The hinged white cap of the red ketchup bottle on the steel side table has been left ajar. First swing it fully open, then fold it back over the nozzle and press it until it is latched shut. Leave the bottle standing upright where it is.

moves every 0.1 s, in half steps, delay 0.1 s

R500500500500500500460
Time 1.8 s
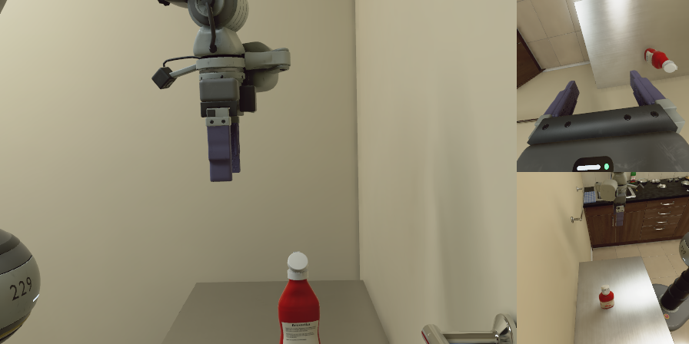C506 R488522436500600500507500600094e416424455

R506506513501500496460
R514518535500498487460
R524532560500496479500
R531542578498496473460
R536546589499496469460
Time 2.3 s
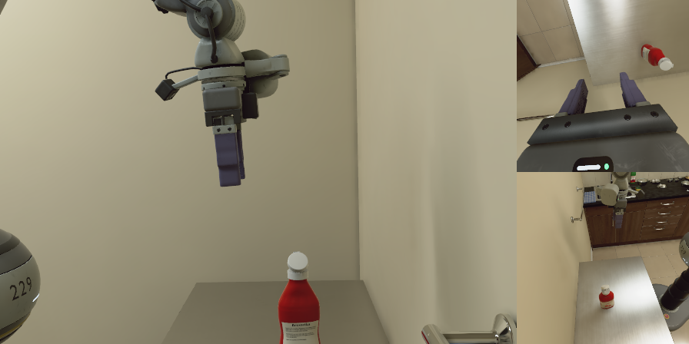C506 R492527444510600500506499600041e416423458

R541550597499496467460
R543552604500496465500
R544556610500496463500
R546558616501494460500
R547558618500494458500
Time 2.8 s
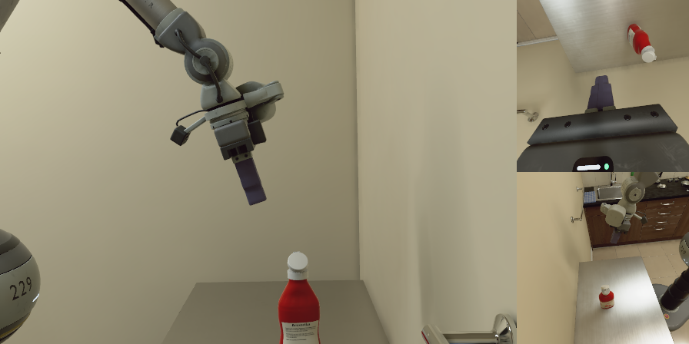C506 R501539466534594500502499600000e420425467

R547558618500494458500
R546558616500494458500
R546556614499494461500
R544552610499494461500
R540548603500496463500
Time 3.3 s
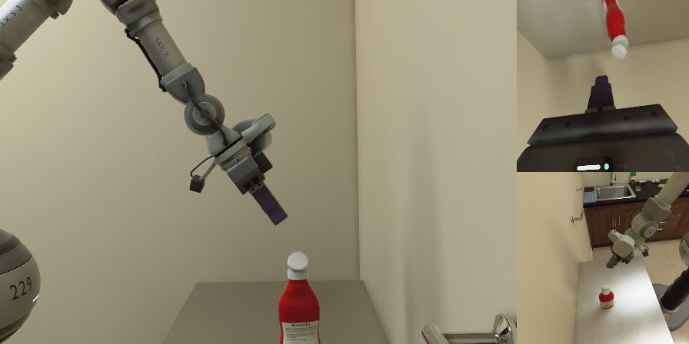C506 R511551491560580502497499600000e428434488

R538546595500496465500
R533542586499496469500
R531536576498496471500
R521526556500498479500
R511514532
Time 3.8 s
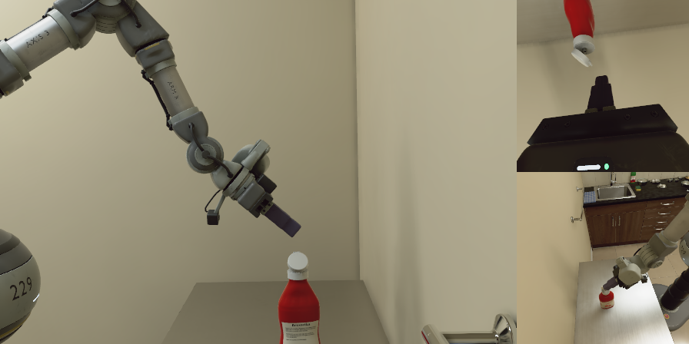C506 R518560509576565504494500600000e432448507

R505504511500500494500
hold
hold
R500502500
R499518496
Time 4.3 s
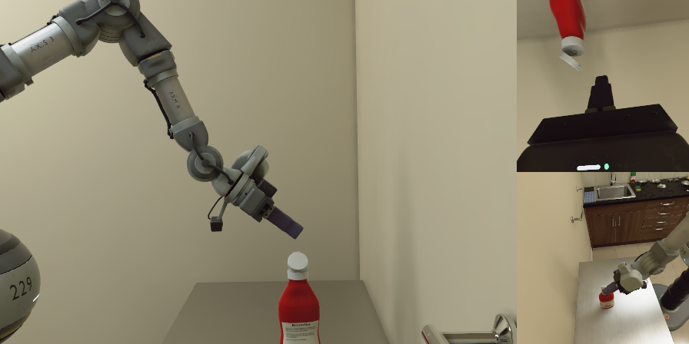C506 R519561511578563504494500600000e433450509

R498536494
R500548485
R500548479
R500532473500502500500
R499514475
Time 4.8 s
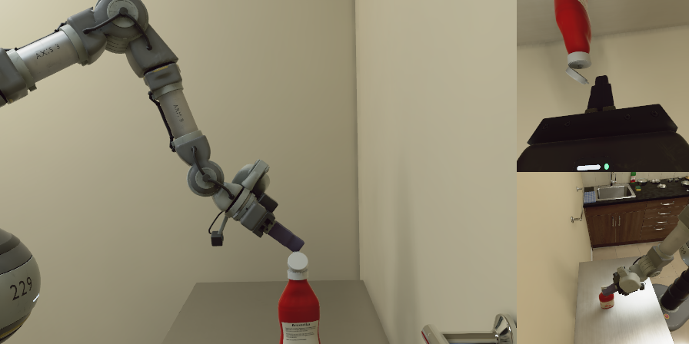C506 R519569507578563504495500600000e437456508

R500496479
R499486482
R501480481
R500478477
R502480472
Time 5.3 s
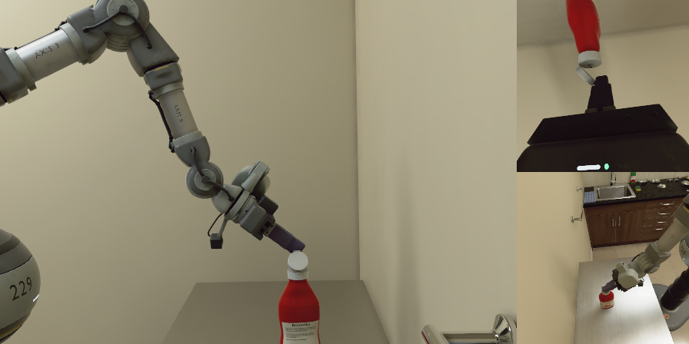C506 R519567503578563503495500600000e437453504

R502484470
R502490470
R501492468
R501498466
R501502466
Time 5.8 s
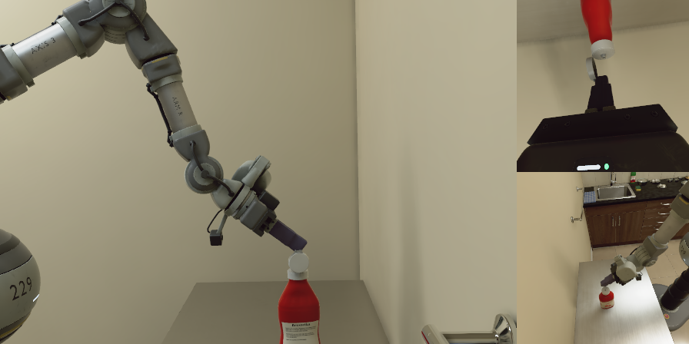C506 R520565496578563503495500600000e438451499

R501508468
R500510471
R501512475
R500514479
R501514483
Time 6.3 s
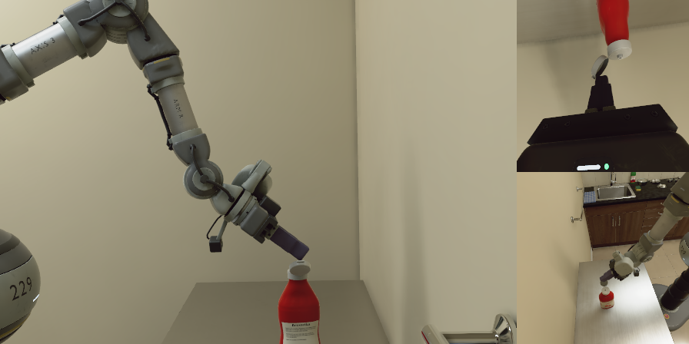C506 R520567490578563503495500600000e441453495

R501512489
R500506494
hold
hold
R498494494
R500486487
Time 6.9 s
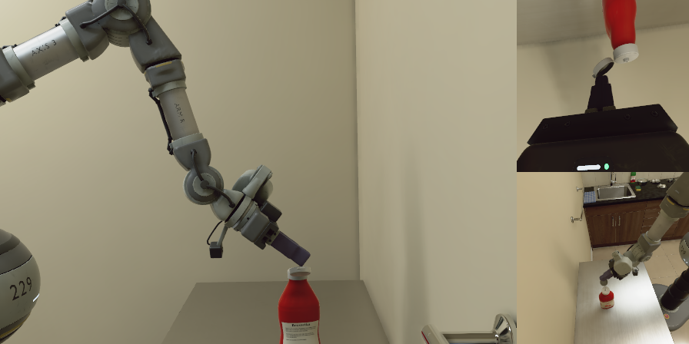C506 R520569489578563503495500600000e442454494

R500486473
R503494460
R500510458
R503524466
R499534484
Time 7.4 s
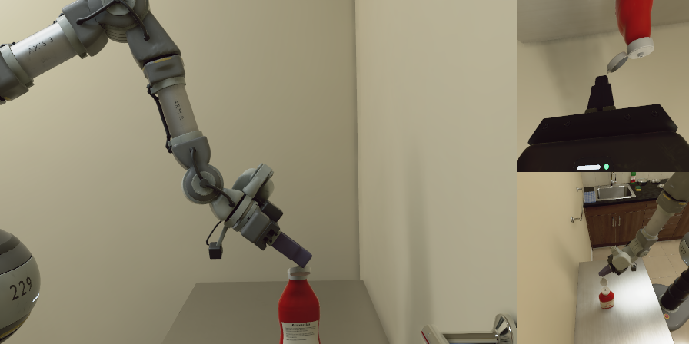C506 R520569482578563503495500600000e443453488

R501538496
R500530506
R499520511
R498504513
R497492511
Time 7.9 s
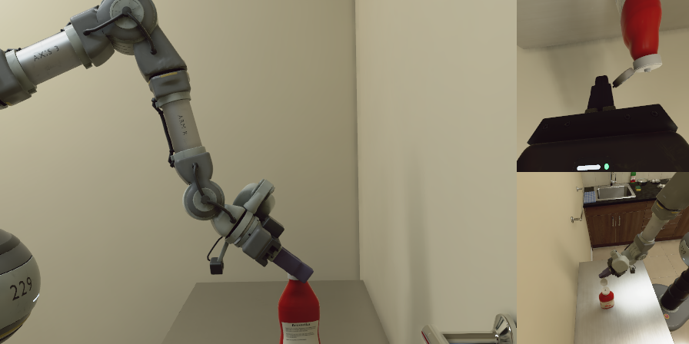C506 R520574482578563503495500600000e446458489

R499482511
R498478509
R500474513
R499474517
R498474521
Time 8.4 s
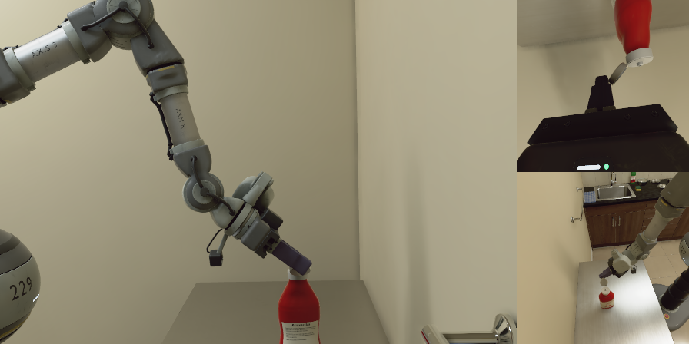C506 R520570485578563503495500600000e443455491

R499476525
R498478528
R498482530
R499488532
R499494532
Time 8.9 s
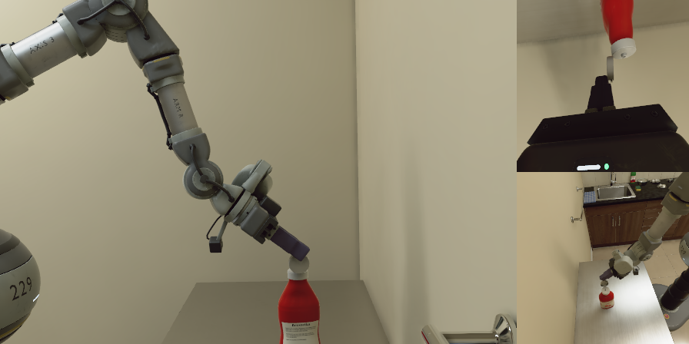C506 R520566491578563503496500600000e440451494

R499500532
R498504530
R498510530
R498512528
R499516525
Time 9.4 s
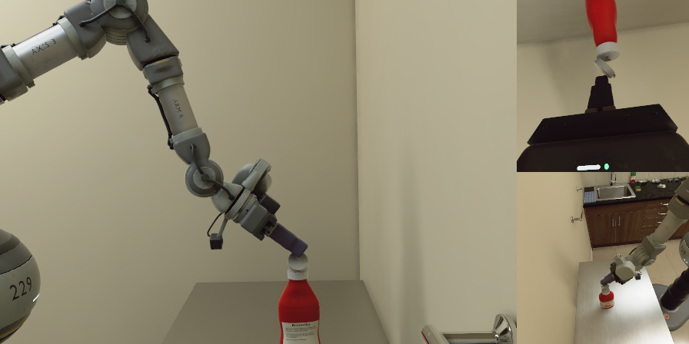C506 R520567497578563503495500600000e439453499

R498516521
R499520517
R498520513
R498518509
R499514504
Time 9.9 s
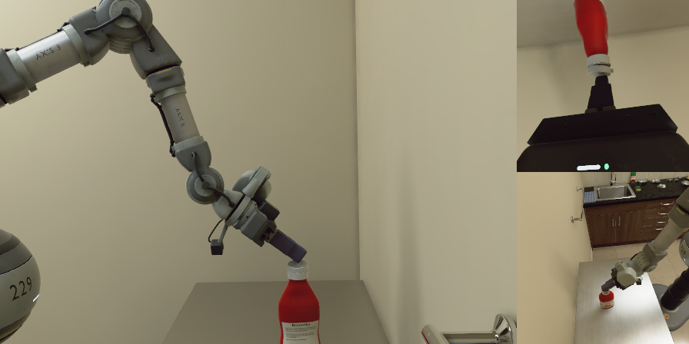C506 R519571501578563503495500600000e440456503

hold
hold
hold
R491482498
R482458495501500502540
R471428494501500502540
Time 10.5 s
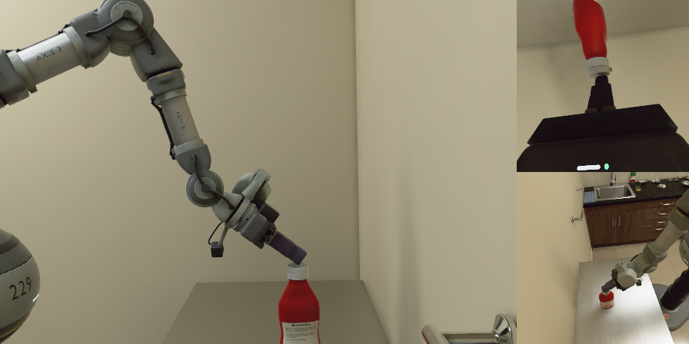C506 R519570501578563503495500600000e439454502

R457416489501500502540
R445414489500500500540
R438420487500500500540
R435430485500500500540
R442442488500500500525
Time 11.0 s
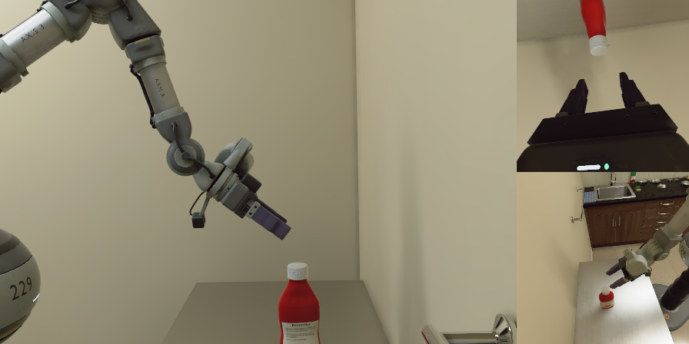C506 R508553499578563504495500600080e427437499

R462464490
hold
hold
hold
hold
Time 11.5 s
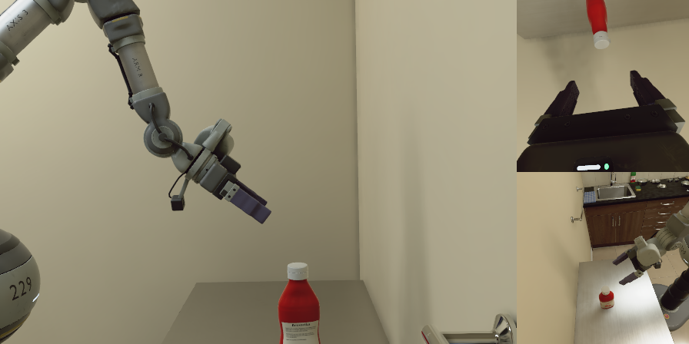C506 R502547498578563504495500600094e423433497

hold
hold
hold
hold
hold
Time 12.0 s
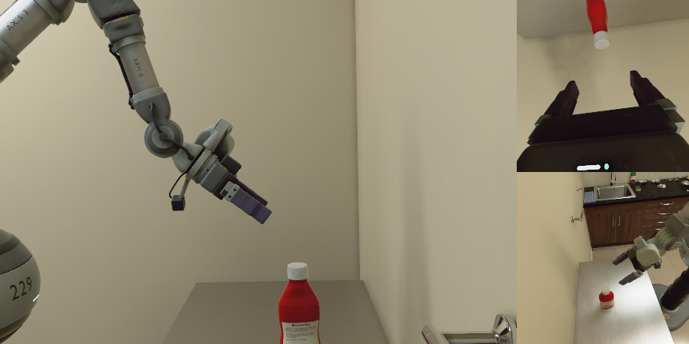C506 R502547498578563504495500600094e423433497

hold
hold
hold
hold
hold
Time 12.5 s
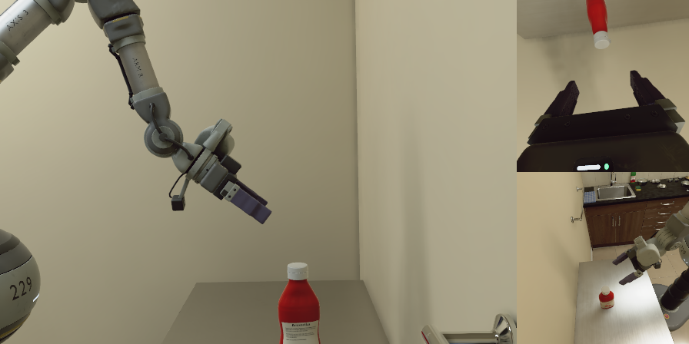C506 R502547498578563504495500600094e423433497

done
